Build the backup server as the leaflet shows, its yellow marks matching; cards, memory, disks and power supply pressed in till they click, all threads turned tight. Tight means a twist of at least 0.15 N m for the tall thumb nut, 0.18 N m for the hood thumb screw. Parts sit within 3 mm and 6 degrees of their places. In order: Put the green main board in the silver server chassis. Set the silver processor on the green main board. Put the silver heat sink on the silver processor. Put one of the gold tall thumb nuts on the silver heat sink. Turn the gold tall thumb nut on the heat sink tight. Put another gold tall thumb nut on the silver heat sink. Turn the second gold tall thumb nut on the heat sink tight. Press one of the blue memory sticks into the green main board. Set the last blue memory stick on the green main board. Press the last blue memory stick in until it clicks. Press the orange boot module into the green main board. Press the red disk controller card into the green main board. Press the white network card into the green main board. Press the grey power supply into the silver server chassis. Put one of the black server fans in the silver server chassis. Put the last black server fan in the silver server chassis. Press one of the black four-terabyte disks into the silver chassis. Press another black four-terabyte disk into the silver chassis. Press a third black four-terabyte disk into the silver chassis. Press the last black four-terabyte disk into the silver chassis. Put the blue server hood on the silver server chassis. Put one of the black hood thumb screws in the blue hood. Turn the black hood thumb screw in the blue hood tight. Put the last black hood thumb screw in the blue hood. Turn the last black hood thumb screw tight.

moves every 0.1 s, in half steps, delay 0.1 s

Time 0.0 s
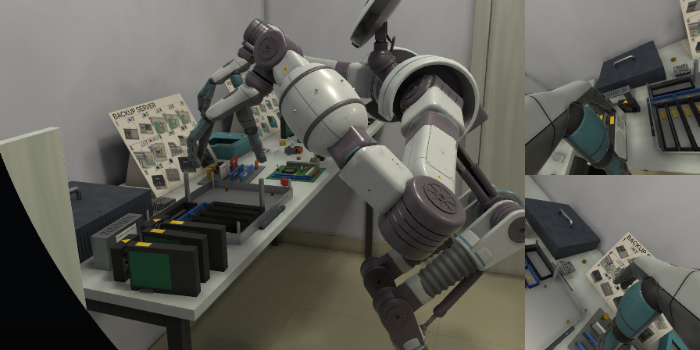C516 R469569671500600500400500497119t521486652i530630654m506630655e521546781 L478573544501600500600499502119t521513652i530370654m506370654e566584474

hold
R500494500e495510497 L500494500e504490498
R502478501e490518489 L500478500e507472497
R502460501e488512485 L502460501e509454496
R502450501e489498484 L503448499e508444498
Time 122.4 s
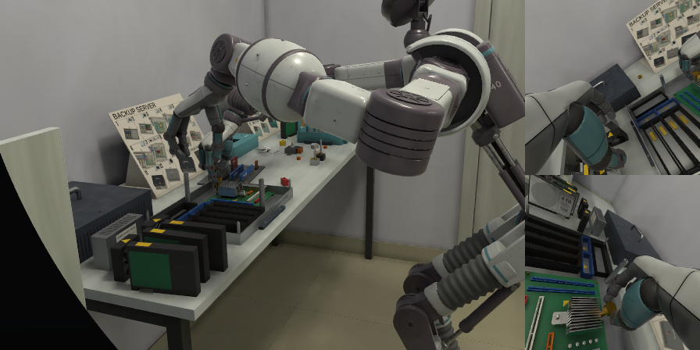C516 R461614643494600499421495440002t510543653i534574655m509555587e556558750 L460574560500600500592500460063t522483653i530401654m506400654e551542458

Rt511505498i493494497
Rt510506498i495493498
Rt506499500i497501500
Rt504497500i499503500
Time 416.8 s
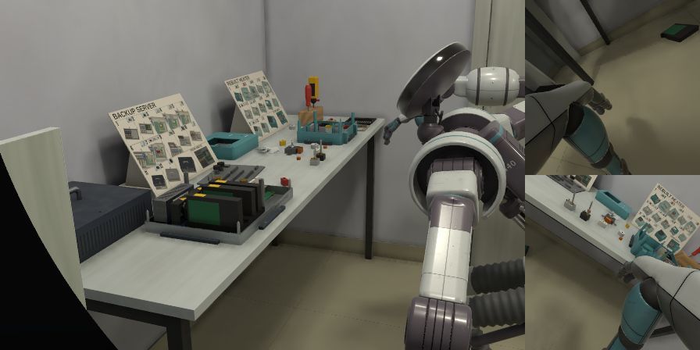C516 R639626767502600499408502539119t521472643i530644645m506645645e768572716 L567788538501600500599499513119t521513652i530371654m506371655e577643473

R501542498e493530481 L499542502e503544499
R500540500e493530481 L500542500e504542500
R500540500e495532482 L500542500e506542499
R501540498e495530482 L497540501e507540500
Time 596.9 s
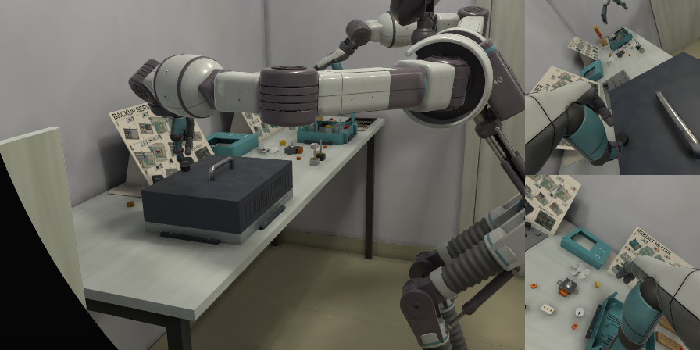C516 R562574793501600499408501539119t521472643i530644645m506645645e701514793 L441590624501600504478504403019t522469653i523414655m509446593e511536522

L502506501502462501500e525490468
L502506501502462501500
L501504498502462501500
L503508499502462501500
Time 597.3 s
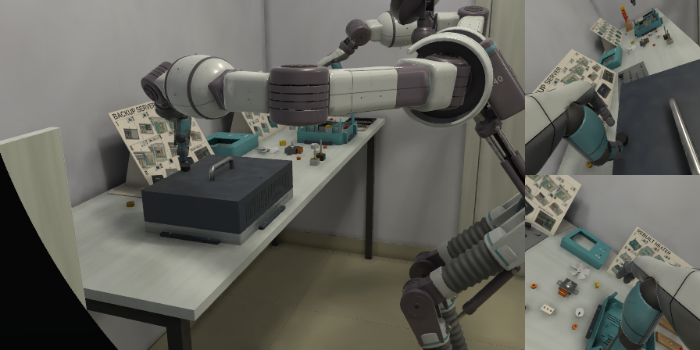C516 R562574793501600499408501539119t521472643i530644645m506645645e701513793 L441591624500600504505504400019t522469653i523414655m509446593e516535516

L500506500502462501500
L502506501502464501500
L500508500502464501500
L500508500500464500500
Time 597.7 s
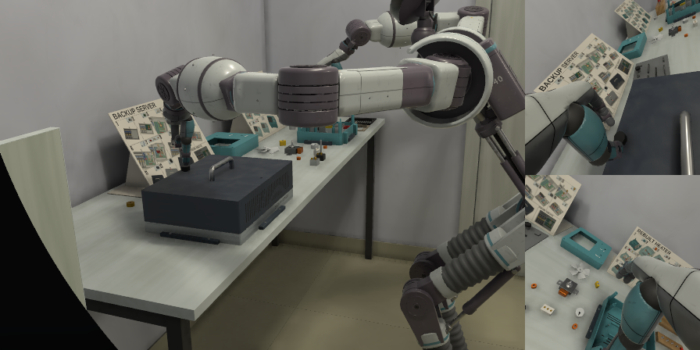C516 R562574793501600499408501539119t521472643i530644645m506645645e701513793 L441592624499600504532505405019t522469653i523414655m509446593e520535511

L500508500500464500500e511490486
L502510501502468501500e509492489
L502512501502474501500e509496494
L500514500500480500500e504498498
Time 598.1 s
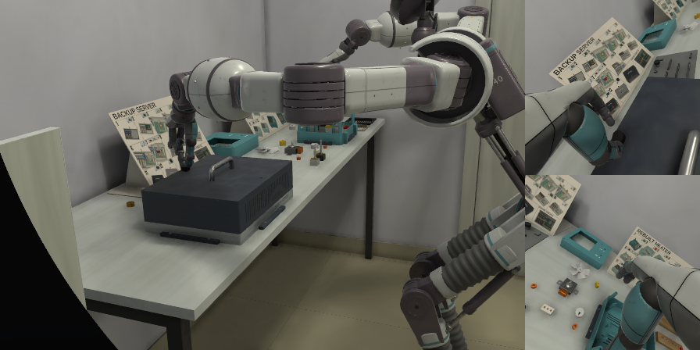C516 R562574793501600500408501539119t521472643i530644645m506645645e701513793 L441594624498600505554505416019t522469653i523414655m509446593e523533508

L500518500
L502522501
hold
L500506500
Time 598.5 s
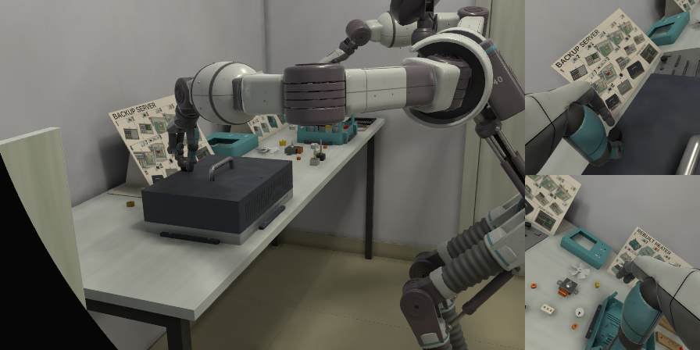C516 R562574793501600500408501539119t521472643i530644645m506645645e701513793 L441598624498600504560505420019t522469653i523414655m509446593e523534508

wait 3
Lt499497500i500504500
hold
Lt499497500i500504500
Lt500497500i500504500
